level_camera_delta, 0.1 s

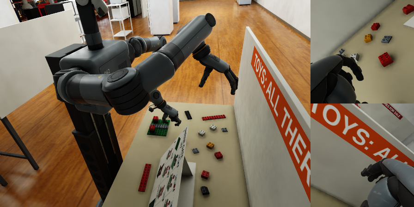R 205 367 653, 0 100 0, 93 0 -37, 96, tips 17 -13 122, 29 106 123, 6 107 125, -18 107 121. L 33 780 938, 0 100 -1, -97 0 26, 26, tips 17 -17 108, 27 -75 109, 6 -44 74, -13 -40 66. Base. Camera 1606, -5 55 84, 100 9 0

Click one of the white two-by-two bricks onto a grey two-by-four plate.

R500500500 L558502492500517500501t499500500i499500500m500500500r500500500 B500500500
